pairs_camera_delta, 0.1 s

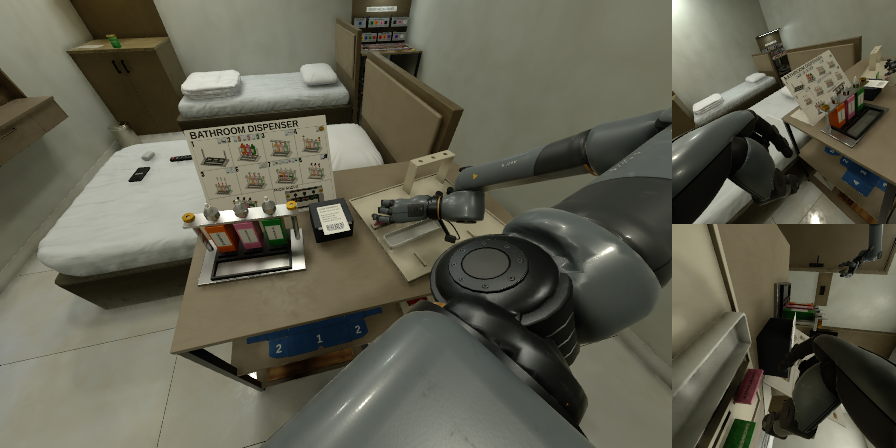R 154 -40 691, -35 -18 92, -93 16 -33, 39, tips 17 8 123, 27 84 125, 6 44 75, -13 40 67. L -629 64 294, 34 58 74, -15 81 -57, 12, tips 17 -26 124, 25 -67 125, 6 -44 75, -13 -40 66. Base. Head -38 48. Camera 565, 0 -67 -74

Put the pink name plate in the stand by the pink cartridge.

R: position x=+0 y=+0 z=+0 rotation rx=+0.0 ry=+0.0 rz=-0.2 grip=-1 thumb thumb_x=+0 thumb_y=+0 thumb_z=+0 index index_x=+0 index_y=+0 index_z=+0 middle middle_x=+0 middle_y=+0 middle_z=+0 ring ring_x=+0 ring_y=+0 ring_z=+0 | L: position x=+0 y=+0 z=+0 thumb thumb_x=+1 thumb_y=+0 thumb_z=+0 index index_x=+0 index_y=+1 index_z=+0 middle middle_x=+0 middle_y=+0 middle_z=+0 ring ring_x=+0 ring_y=+0 ring_z=+0 | base forward=+0 left=+0 turn_left=+0.0
